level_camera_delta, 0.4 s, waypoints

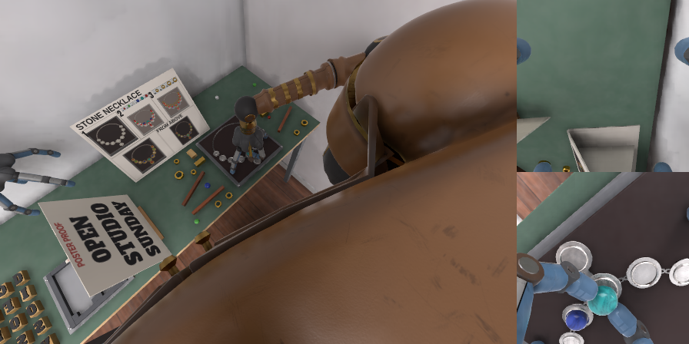R -38 770 430, -1 100 -1, -78 0 62, 22, tips 0 -21 162, 117 0 177, 0 21 163, -117 0 176. L -759 643 239, 15 98 14, -99 13 10, 190, tips 0 105 179, 105 0 179, 0 -105 179, -105 0 179. Base. Camera 811, 0 92 40, 100 0 0

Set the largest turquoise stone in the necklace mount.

R500508500500500500485t500503498i511500494m500496498r489500494 L500500500500500500499t500500500i500500501m500500501r500500501 B500500500
